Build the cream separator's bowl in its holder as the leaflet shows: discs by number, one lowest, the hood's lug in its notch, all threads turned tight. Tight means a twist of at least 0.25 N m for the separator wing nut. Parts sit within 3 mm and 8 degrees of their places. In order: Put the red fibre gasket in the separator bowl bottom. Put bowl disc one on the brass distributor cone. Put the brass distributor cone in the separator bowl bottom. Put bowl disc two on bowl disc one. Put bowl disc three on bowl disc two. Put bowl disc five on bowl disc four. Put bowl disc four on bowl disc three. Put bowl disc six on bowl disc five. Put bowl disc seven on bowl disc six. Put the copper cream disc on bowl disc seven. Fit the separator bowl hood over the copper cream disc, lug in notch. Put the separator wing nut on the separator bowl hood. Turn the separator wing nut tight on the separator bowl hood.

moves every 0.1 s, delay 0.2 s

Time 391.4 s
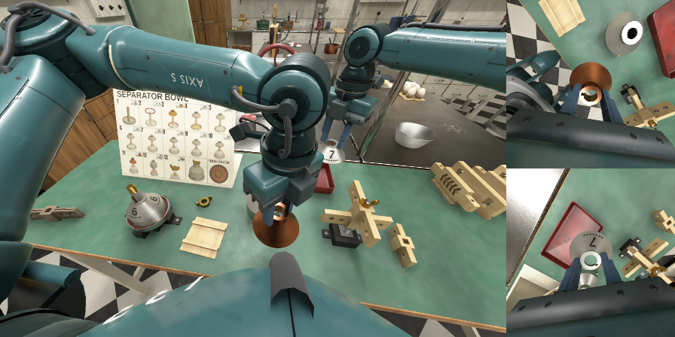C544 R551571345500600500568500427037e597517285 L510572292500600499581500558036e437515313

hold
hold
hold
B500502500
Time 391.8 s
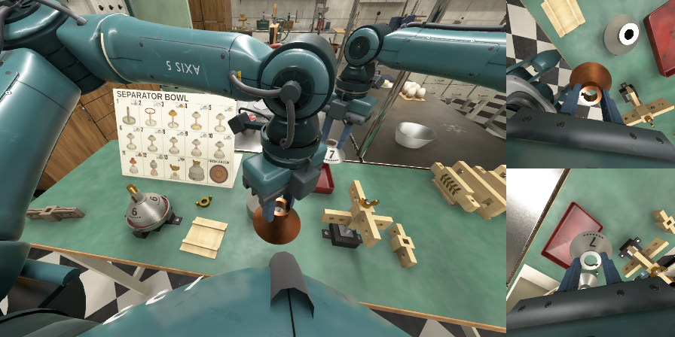C544 R551571345500600500568500427037e597517285 L510570292500600500581500558036e437513313

B500505500
B500510500
B500516500
B499522500
B499526500
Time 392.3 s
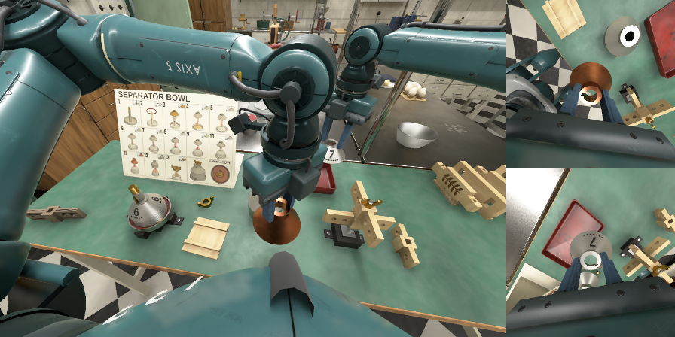C544 R550571345500600500568500427037e596517285 L510570292500600500581500558036e437513313

B499529500
B500532500
B500534500
B499535500
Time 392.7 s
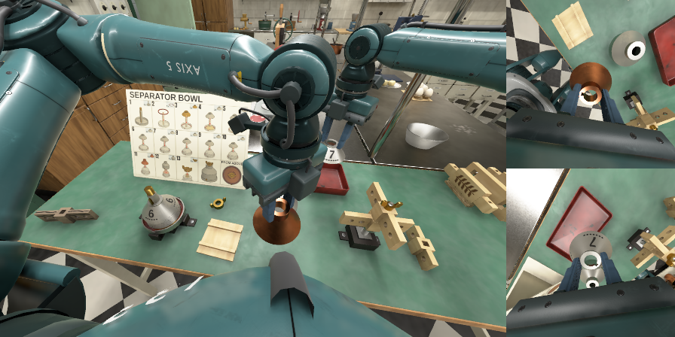C544 R551571345500600500568500427037e597517285 L510570292500600500581500558036e437513313

B499535500
B499535500
B499533501
B499531501
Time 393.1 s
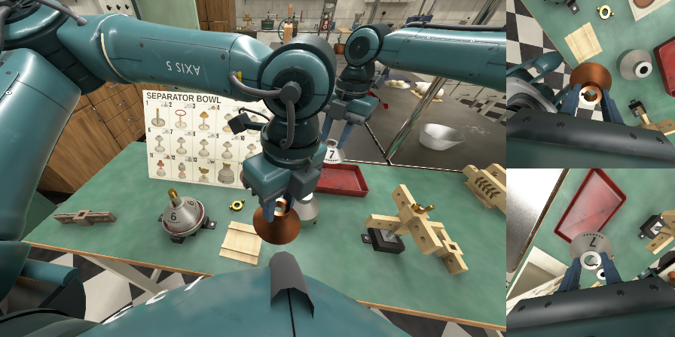C544 R551571345501600500568500427037e595517286 L510570292500600500581500558036e435513313

B500527500
B500524500
B500519500
B500514500
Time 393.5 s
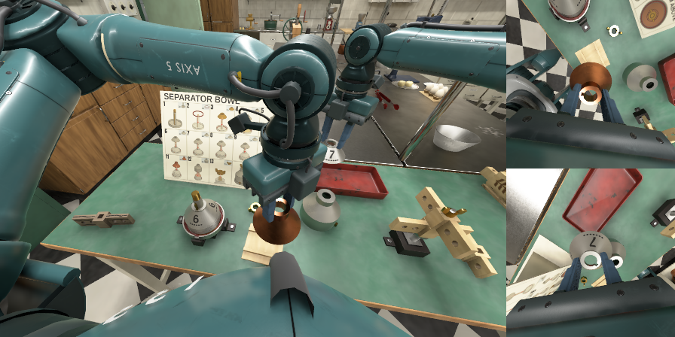C544 R551571345501600500568499427037e597517285 L510570292500600500581500558036e437513313

B500509500
hold
hold
hold
